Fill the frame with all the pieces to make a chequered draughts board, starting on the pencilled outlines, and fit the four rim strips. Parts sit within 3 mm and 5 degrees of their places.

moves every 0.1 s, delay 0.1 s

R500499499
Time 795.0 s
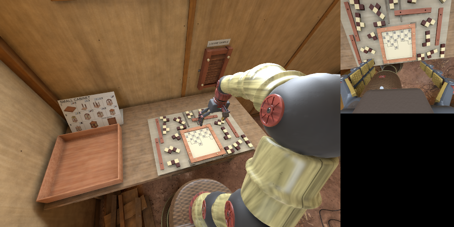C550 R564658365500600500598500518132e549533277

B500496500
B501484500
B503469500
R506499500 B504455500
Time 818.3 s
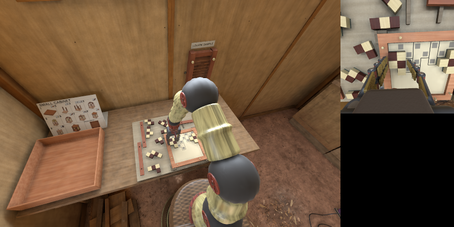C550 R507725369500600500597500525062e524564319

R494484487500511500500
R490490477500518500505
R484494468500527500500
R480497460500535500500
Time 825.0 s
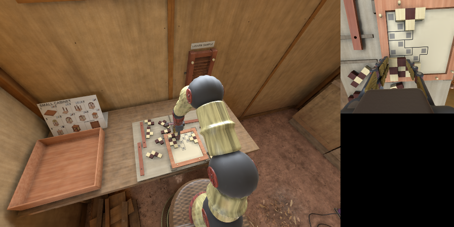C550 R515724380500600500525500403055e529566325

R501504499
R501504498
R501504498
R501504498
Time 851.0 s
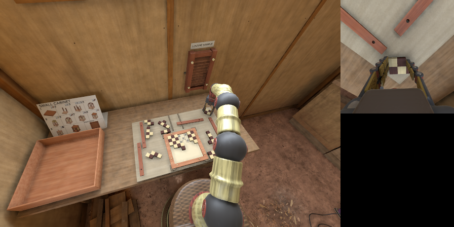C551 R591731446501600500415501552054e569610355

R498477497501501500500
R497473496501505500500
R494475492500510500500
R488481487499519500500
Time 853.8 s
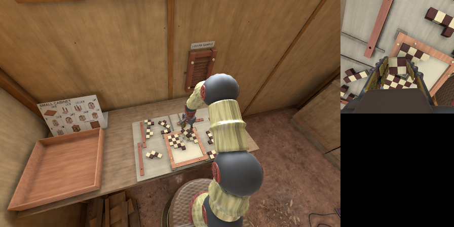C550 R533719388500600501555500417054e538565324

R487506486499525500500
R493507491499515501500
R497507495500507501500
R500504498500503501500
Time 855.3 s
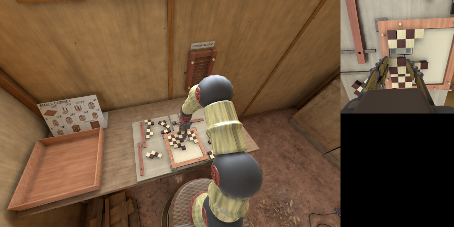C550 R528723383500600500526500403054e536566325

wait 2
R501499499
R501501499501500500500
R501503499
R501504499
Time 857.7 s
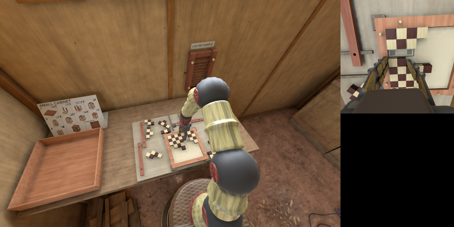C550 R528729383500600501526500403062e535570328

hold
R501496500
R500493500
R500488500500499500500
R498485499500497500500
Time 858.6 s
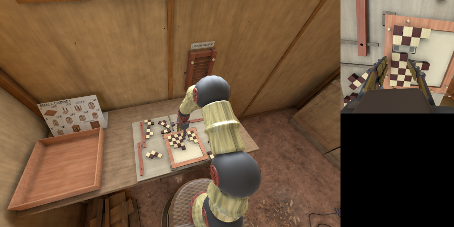C550 R522723385501600501549500413062e532567326

R468498510500459500500
R467498511500457500533
R467498511500456500500
R467498512500456501500
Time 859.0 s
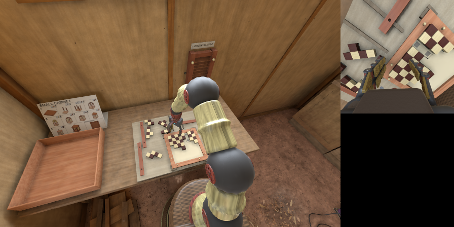C550 R509723390501600501590499456083e525570328

R468499511500457501500
R470500510500459501500
R475501508500466500500
R481502507500474501500
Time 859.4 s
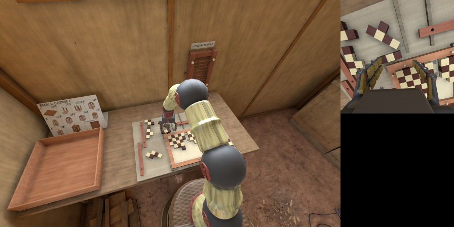C550 R496724394501600500599499512095e519574330

R489504503500484501500
R496504501500492501500
R500502499
R501500499
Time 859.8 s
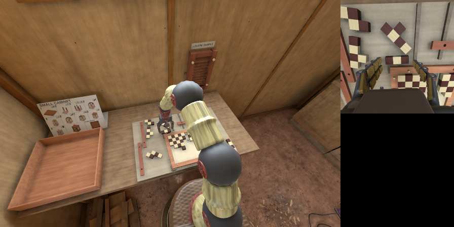C550 R493726395500600500596500528095e517576331

hold
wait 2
R501500499
R501503499
R501506499
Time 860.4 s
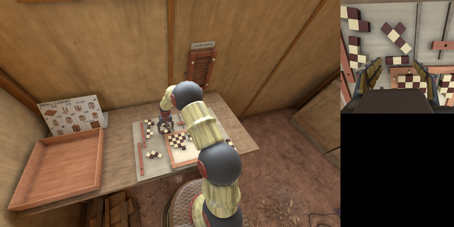C550 R493727395500600500596500527095e517577332

R500507499
R501507499
R501506499
R501503500
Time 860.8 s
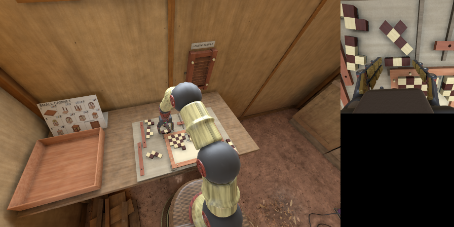C550 R493731395500600500596500527095e516579333

R501501500501500500479
R501500499
hold
hold
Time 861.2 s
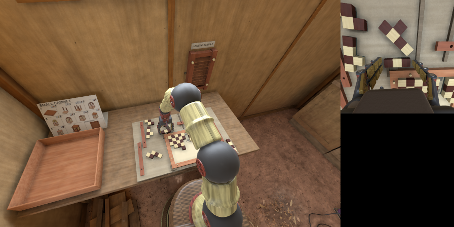C550 R493732395500600501596500527092e516580333

hold
hold
hold
hold
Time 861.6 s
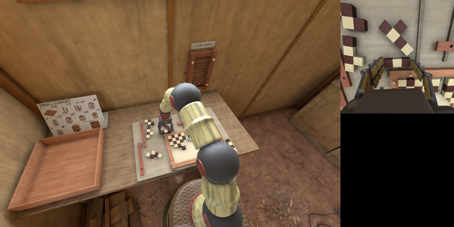C550 R493731395500600501596500527083e516579333

hold
R501496499
R501492499
R501484499
R502478499500499500500
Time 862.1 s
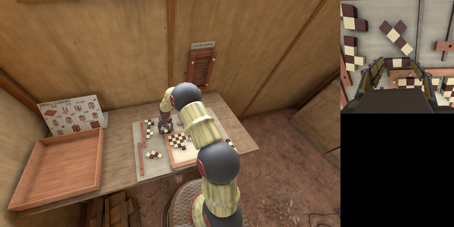C550 R493729395500600501596500527083e516578332

R506474498500495500500
R511475496499491500500
R519482493499483500500
R526489492500475500500
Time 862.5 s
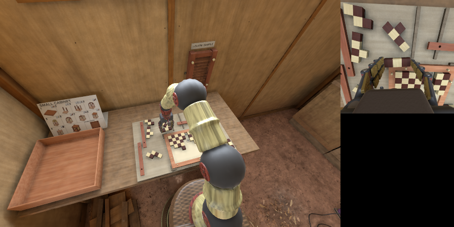C550 R497720394500600500591500540083e520571328

R533496489500468500500
R537497488500464500500
R539498487500462499500
R539498487500461499500
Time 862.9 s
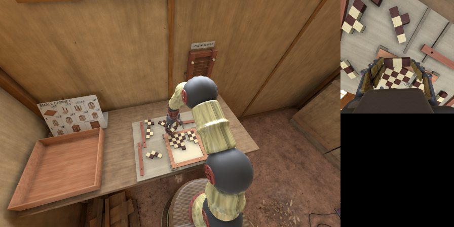C550 R511719390500600500561500579083e527567325

R539499487500460499500
R539499487500461500500
R538499488500462500500
R535500488500465499500
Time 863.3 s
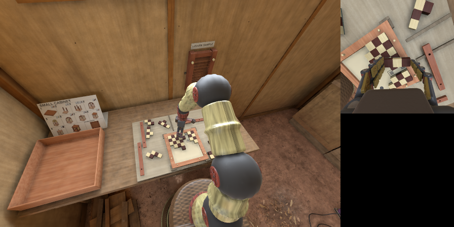C550 R526719385499600500510500600083e536564323

R529503490500471499500
R522506492500478499500
R513507495500486500500
R507507498500493500500
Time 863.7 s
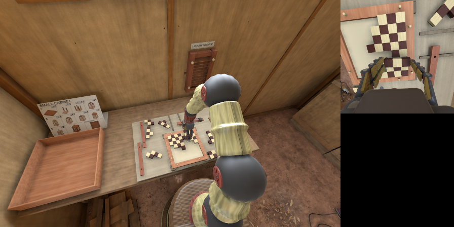C550 R535722382500600500477500597083e540565324

R503505499
R501502499
hold
hold
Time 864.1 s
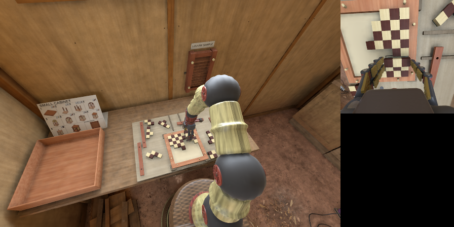C550 R536724381500600500475500597083e540566324

hold
hold
R501500499
R501501499
R501502499
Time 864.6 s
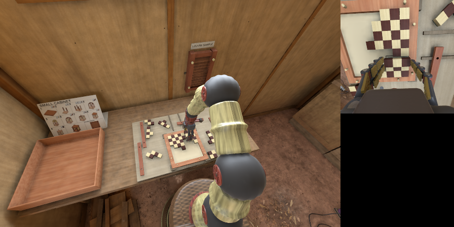C550 R536724381500600500475500597083e540566325

R500503499
R500503499
R501504498
R501504499
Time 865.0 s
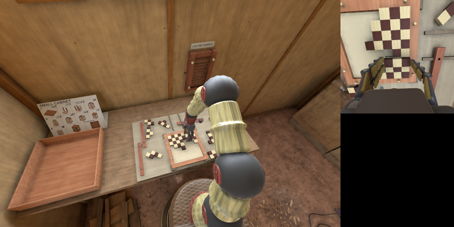C550 R536726381500600500475500597083e540567326

R501504499
R501503500
hold
hold
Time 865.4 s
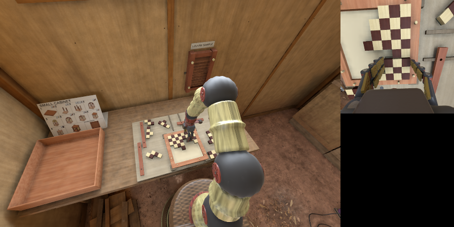C550 R536728381500600500475500597083e540569327

hold
R501499499501500500510
R501499499501500500507
hold
hold
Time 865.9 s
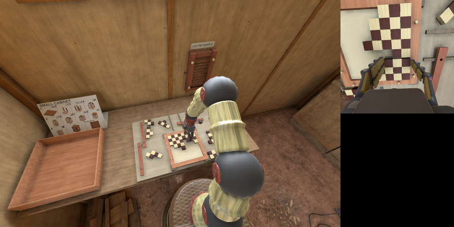C550 R536728381500600501475499597083e540569327

hold
hold
hold
R500496499
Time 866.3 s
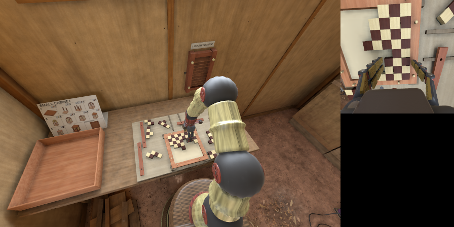C550 R536728381500600501475499597090e540568327

R501494499
R502489499500499500500
R504485498
R511484496500499500500
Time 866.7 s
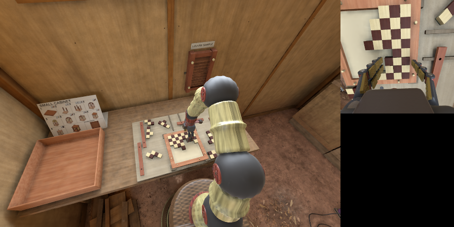C550 R537725381500600501474499597090e541566324

R521488492500498500494
R534494488500496500500
R545497485500495500482
R552499483499494500500
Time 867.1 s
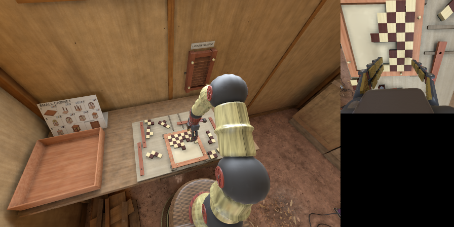C550 R547722378500600501470499595089e548563321

R554498482499494499472
R555499482500493499500
R555499482500493499475
R555499481500493499500
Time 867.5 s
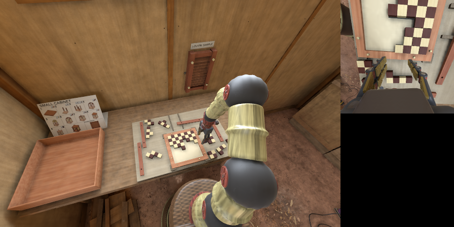C550 R569722371499600501461499592059e560562318

R555498481500494499484
R554499481500494499500
R552500483500494499500
R544502485500495499500
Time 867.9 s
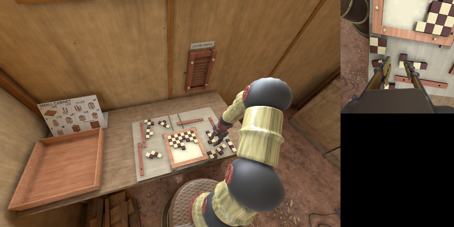C550 R591722363499600501453499588039e572562314

R534504488500496499500
R521505492499497499500
R511505496
R504504498
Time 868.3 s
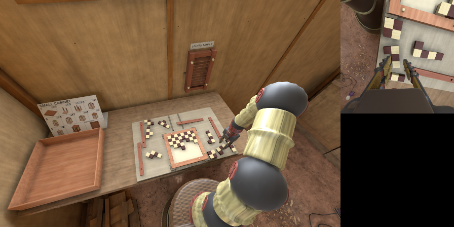C550 R603724360499600500448499586039e578564314

hold
hold
R499499499
R499499499
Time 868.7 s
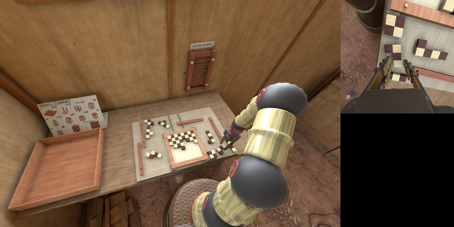C550 R604725359500600500449500586039e579565314

hold
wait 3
R498498498
R497498498
hold
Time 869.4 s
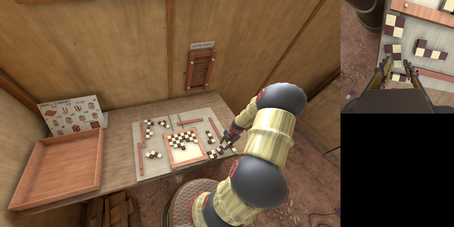C550 R604725359500600500448500586039e578565314

hold
hold
R500501499
R499503499
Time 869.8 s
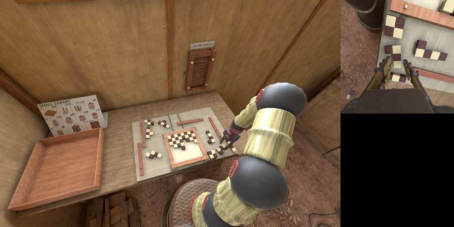C550 R604726359500600500448500586039e578565314

R499506499
R499508499
R499508498
R499507499501500499500
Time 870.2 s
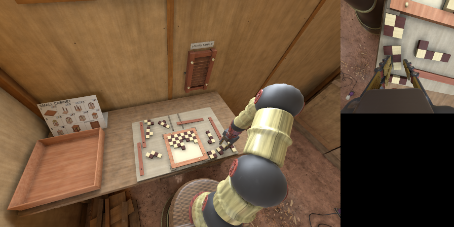C550 R603729359500600500448500586039e579568316

R499504500
R499502499500500500479
R500500499500500500500
hold
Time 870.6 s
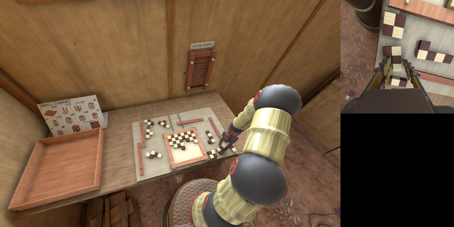C550 R603731359500600500448500586039e580569317

hold
R499498499
hold
hold
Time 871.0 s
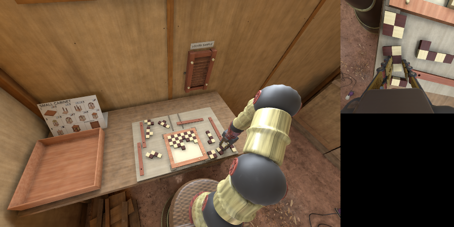C550 R603731359500600500448500586027e580569317

hold
hold
hold
hold
R499496499
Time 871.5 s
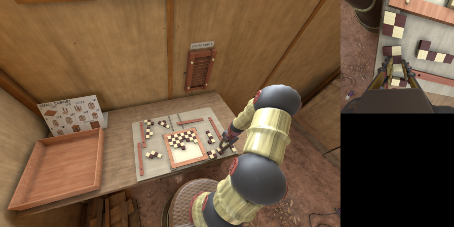C550 R603731359500600500448500586027e580569317

R499493499
R499485499
R498478498500501500500
R493473497500504500500
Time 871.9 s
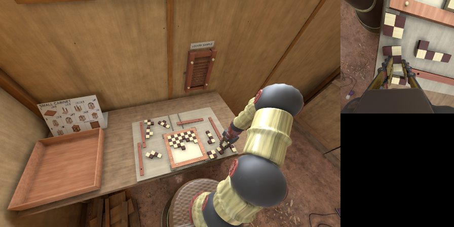C550 R603726359500600500449500586027e578565314

R485475496500509500500
R472482495500518500500
R460490493500526500500
R449495490500532501500
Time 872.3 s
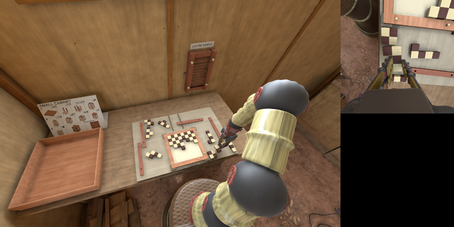C550 R593719358501600501471500596027e570559310

R443497489500536501500
R440498489500539501500
R440499489500540501500
R439499489500540501500
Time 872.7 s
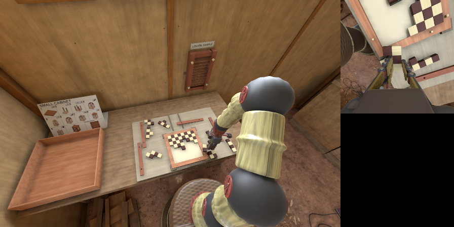C550 R569719354502600500524499597027e558556308

R439499489500540502500
R439499489501540502500
R440499489501540502500
R442500488500539502500
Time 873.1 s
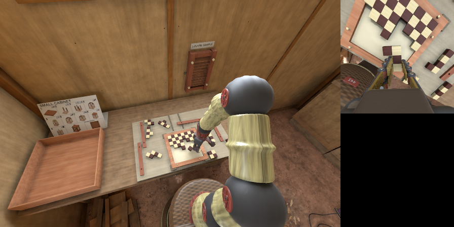C550 R544719350502600501572498569027e544554306

R446501490500536502500
R455504492500530502500
R466506494500523501500
R480507496500514501500
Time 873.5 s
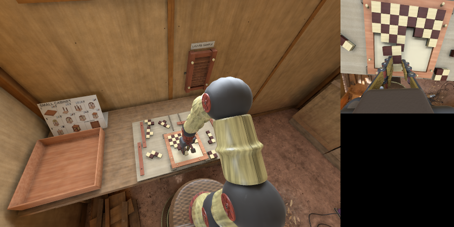C550 R526721346502600501595498532027e534555306

R491507498500507501500
R498505499
R501502500500501501500
hold
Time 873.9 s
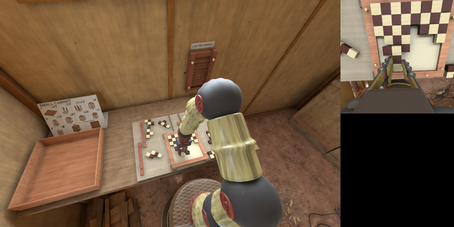C550 R523723346501600500597499526027e532557308

hold
hold
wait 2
R502499500
hold
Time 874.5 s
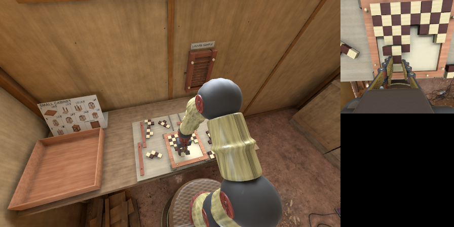C550 R523723346500600500597499526027e532557308

hold
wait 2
R502500499
R502501500
R501503500
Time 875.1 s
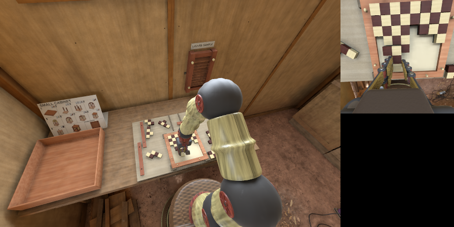C550 R523724346500600500597499526027e532557309

R501503500
R501504499
R502504499
R501504499
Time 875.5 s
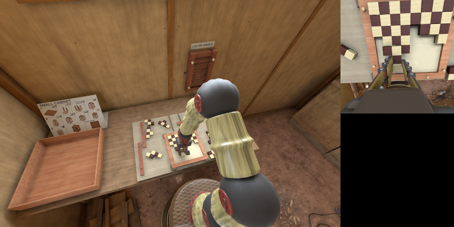C550 R523726346500600500597499526027e532559310

R501504500
R501504501
R502504501
R501502500
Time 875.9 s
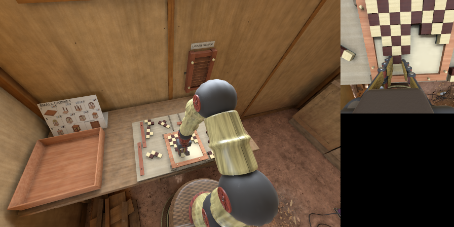C550 R524729347500600500597499526027e532561312

R501501499
R501500499
hold
hold
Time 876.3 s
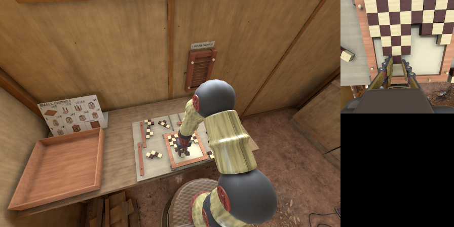C550 R524729347500600500597500526027e532561313

R501499499500500500510
R501499499500500500507
hold
hold
hold
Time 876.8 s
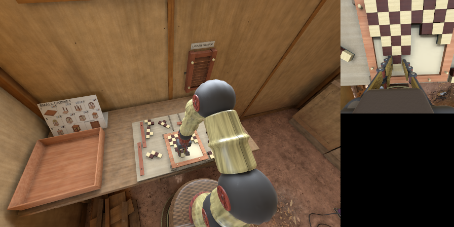C550 R524729347500600500597500526037e532561313

hold
R501497499
R501495499
R500489500500499500500
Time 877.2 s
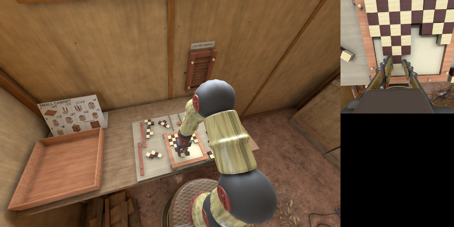C550 R524729347500600500597500526034e532561312

R498482499500498500500
R492481499500494500500
R483486498500489500500
R472492498500483500505
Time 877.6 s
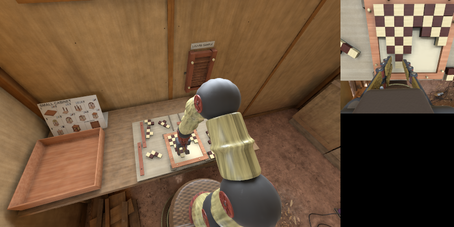C550 R520723347501600500594499534034e530557308

R460496498500477500500
R452498497500472501500
R448499496500470501500
R449499495499469501500
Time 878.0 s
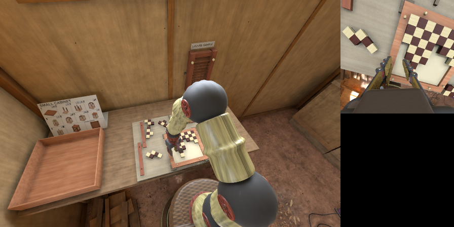C550 R501722346501600501575499566036e520557306

R450499496499470501500
R456501496500474501500
R465504497500479501500
R477506497500485501500
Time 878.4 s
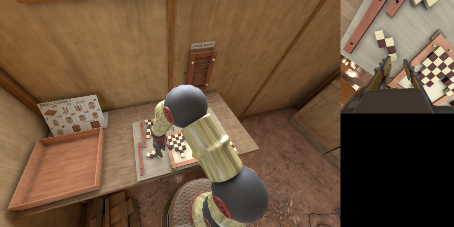C550 R483723345501600501546499589039e510560305

R488506499500492501500
R496504499500497501500
R500502499
hold
